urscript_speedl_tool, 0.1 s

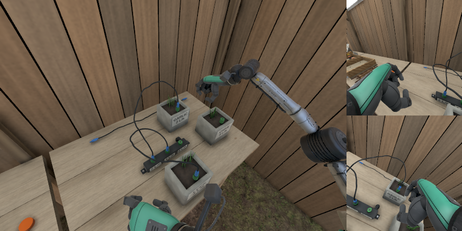R 153 418 542, -21 98 -6, -62 -9 78, 14, tips 18 27 106, 18 67 107, 6 43 75, -10 40 66, -21 39 59. L -45 440 133, -17 80 58, 96 26 -8, 15, tips 17 -26 106, 17 -68 107, 7 -43 74, -10 -40 66, -22 -39 60. Base. Camera 722, 4 70 71, 100 -5 0

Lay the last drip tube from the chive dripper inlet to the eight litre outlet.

speedl(in_tool([-0.123, 0.004, -0.024, -0.03, -0.68, 0.02]), a=5) # right
rq_move(218) # right
set_thumb([0.000, 0.000, 0.000]) # right
set_index([0.000, 0.000, 0.000]) # right
set_middle([0.000, 0.000, 0.000]) # right
set_ring([0.000, 0.000, 0.000]) # right
set_little([0.000, 0.000, 0.000]) # right
speedl(in_tool([-0.054, -0.161, -0.011, -0.34, -0.38, 0.54]), a=5) # left
rq_move(216) # left
set_thumb([0.000, 0.000, 0.000]) # left
set_index([0.000, 0.000, 0.000]) # left
set_middle([0.000, 0.000, 0.000]) # left
set_ring([0.000, 0.000, 0.000]) # left
set_little([0.000, 0.000, 0.000]) # left
set_base([0.000, 0.000, 0.00])
